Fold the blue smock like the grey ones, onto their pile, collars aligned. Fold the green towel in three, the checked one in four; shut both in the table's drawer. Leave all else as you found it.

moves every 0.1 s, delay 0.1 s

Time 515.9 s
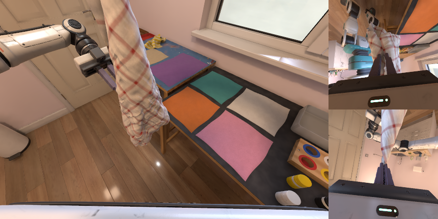C550 R469481321408534517484504401002e589501288 L466573326563556446565500576012e397530292

L502499498
hold
hold
L500500500500500500496
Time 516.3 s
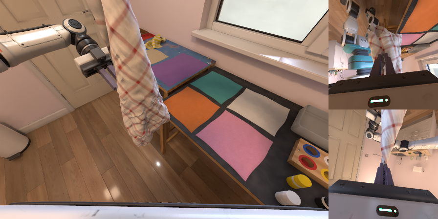C550 R469481321408534517484504401002e589501288 L466573326563556446565500576013e397529292

hold
hold
hold
L500500500500500500497
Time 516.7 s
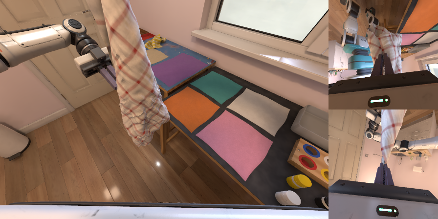C551 R469481321408534517484504401002e589501288 L467573326563556446565500576007e397529292

hold
hold
hold
hold
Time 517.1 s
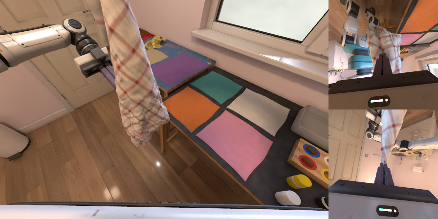C551 R469481321408534517484504401002e589501288 L467573326563556446565500576002e397529292

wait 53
R503500501499502500500 L498499503501499501500
R506500501498505501500 L496498507503497502500
R510500501498508501500 L494496511505496502500
R513501501497510500500 L492495513506495503500
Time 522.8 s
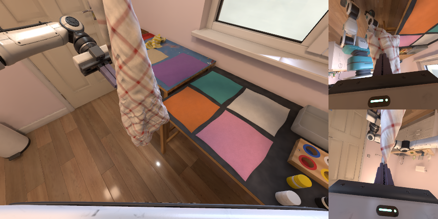C551 R471481322408534521479502402002e591501287 L465572328564558450563499578002e396529291

R515501502496511500500 L491495515507494503500
R515502502496511500500 L491494514507494503500
R515502502496511500500 L491494513507494503500
R515501502497511500500 L491494513507494503500
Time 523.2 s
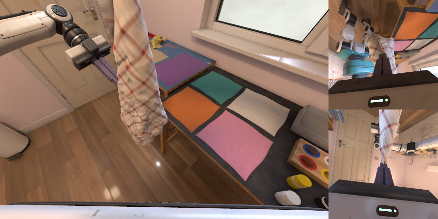C551 R477481323413535534463496407002e597498282 L461569334565566461556494583002e394526289

R515501502497511500500 L491492512507494503500
R514502502496511500500 L490492510507494504500
R514501502496512500500e508488484 L490491509507494503500
R515501502496512500500e507488484 L490491509507494503500
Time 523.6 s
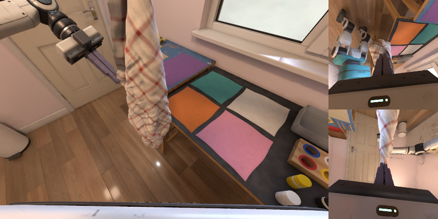C551 R484482324419537546448492415002e601494276 L457566339564572475549487586002e390522286

R515501502496511500500e506491486 L490490508506494503500
R514502502497510500500 L491490506506494503500
R511501502498509500500 L492492505505495503500
R508500501498507500500 L495494503504497502500
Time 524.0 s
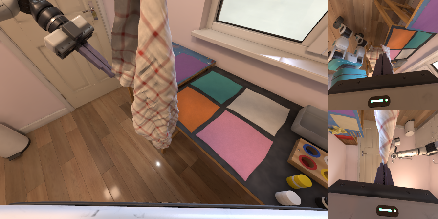C551 R490482324427539557435487425002e604490270 L453562342562577488542481589002e385519281

L497497502
hold
hold
R500500500
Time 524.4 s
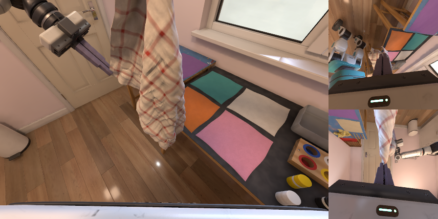C551 R492482325430540559431486428002e604488268 L452561343562578491540479589002e384518279

hold
hold
hold
hold
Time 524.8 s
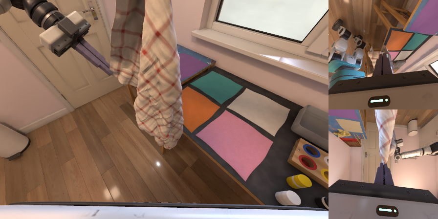C551 R492482325430540559432486428002e604489268 L452561343562578491540479589002e384518279

hold
hold
hold
hold
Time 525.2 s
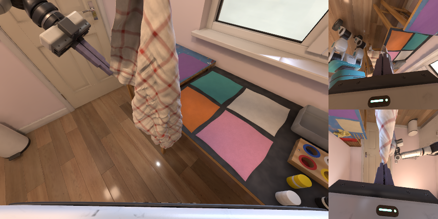C551 R492482325430540559432486428002e604489268 L452561343562578491540479589002e384518279

hold
hold
hold
hold
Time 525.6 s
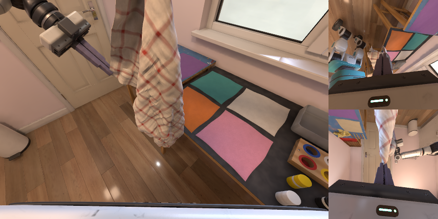C551 R492482325430540559432486428002e604489268 L452561342562578490540479589002e384518279

hold
hold
hold
hold
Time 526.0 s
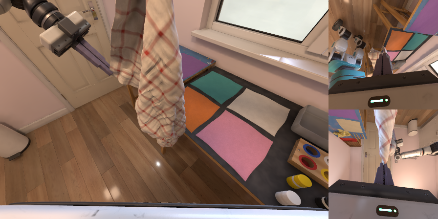C551 R492482325430540559432486428002e604489268 L452561342562578490540479589002e384518279

hold
hold
hold
hold
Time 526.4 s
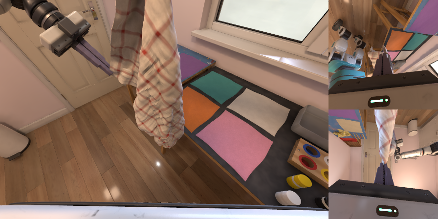C551 R492482325430540559432486428002e604489268 L452561342562578491540479589002e384518279

hold
hold
hold
hold
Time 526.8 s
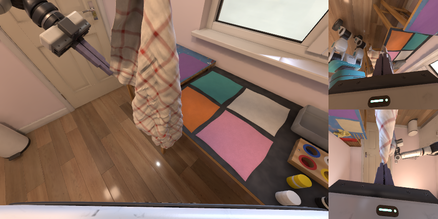C551 R492482325430540559432486428002e604489268 L452561342562578491540479589002e384518279

hold
hold
hold
hold
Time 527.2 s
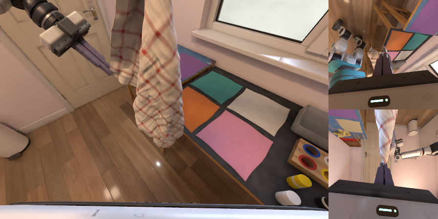C551 R492482325430540559432486428002e604489268 L452561342562578491540479589002e384518279

hold
hold
hold
hold
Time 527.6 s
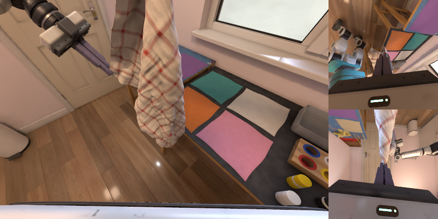C551 R492482325430540559432486428002e604489268 L452561342562578491540479589002e384518279

hold
hold
hold
hold
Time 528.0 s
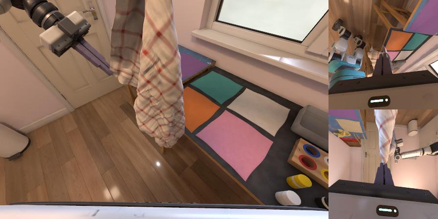C551 R492482325430540559432486428002e604489268 L452561343562578491540479589002e384518279

hold
hold
hold
hold
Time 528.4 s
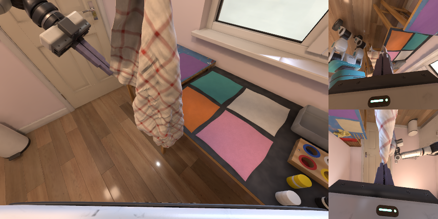C551 R492482325430540559432486428002e604489268 L452561342562578491540479589002e384518279

hold
hold
R502500500498502501500 L497496500502498500500
R504499501497504502500 L492492499504496501500
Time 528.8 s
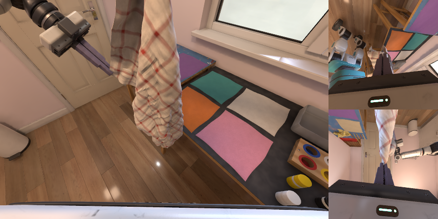C551 R492482325430540559431486429002e604489268 L452560342562578491540479589002e384518279

R507499501495506502500 L487487498505495503500
R509499501494507503500 L484483498507494503500
R510498502493508504500 L481479498508492504500e484491475
R511498502492509504500 L480477496509492504500e485490475
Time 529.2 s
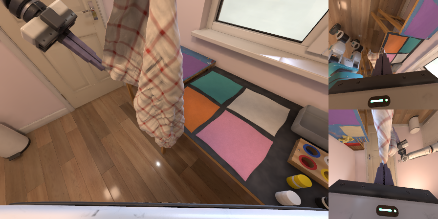C551 R495482325434542562426478436002e605487267 L446554342559581504533472590002e379517273

R511498501492509503500 L481475493509492504500
R511498502492509503500 L482475492508492504500
R511498502492508504500 L484475491508493504500
R511498502493508504500 L486475490508493504500
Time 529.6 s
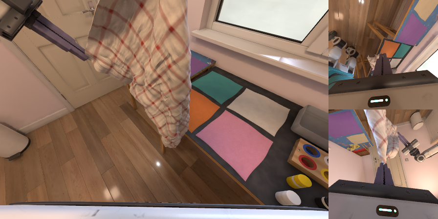C550 R500481326440547565420465452002e605485264 L437542338551582523523460589002e371514260

R511498502493508504500 L487475489508493504500
R509498501493508504500 L488475489507493504500
R508499502493509505500 L490477489507494504500
R508499502493510507500e501495492 L493478490506494503500
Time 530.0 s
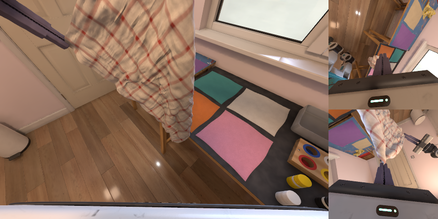C550 R504480327445550567417457464002e604484263 L432532334544582537517452586002e369513254

R508498502494510508500 L494478491505495503500
R508498501494510509500 L495478493505495503500
R508499501494511509500 L496479494506495503500
R508499501494511509500 L496480495506495502500e500493493
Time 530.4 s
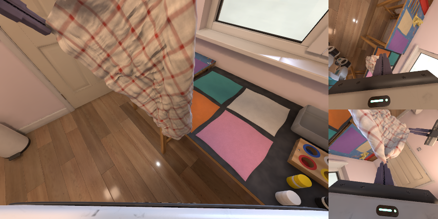C550 R507480328449550570420443482002e605482260 L430523330537580547512445583002e368512250

R507498501493510509500 L497479497505495502500
R507499501493510509500 L498479499505495503500
R507499502494510509500 L499479501506495503500
R507499501494511509500 L499478501506495503500
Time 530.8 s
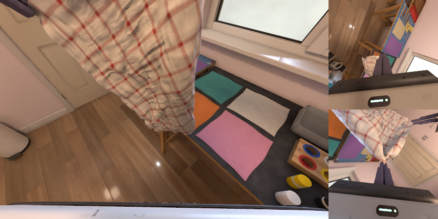C551 R511479328454550573427432500002e605481258 L428513329530577557509439579002e368509248

R507498501494511509500 L499478501506495503500
R507499501494510509500 L500477501506495502500
R507499502493510509500 L501478501506495502500
R507498502493511509500 L502477502506495503500e506486499
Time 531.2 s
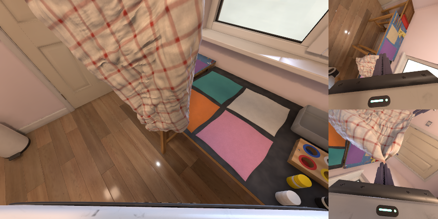C551 R514479329459551575440423520002e605480257 L428502330521572566505431573002e370504249

R507498501494511509500 L502477502505495503500
R507499500494510509500e499496493 L502477501505495503500
R507499501494510509500 L503477501506495503500
R507499501494510509500 L504477502506495503500
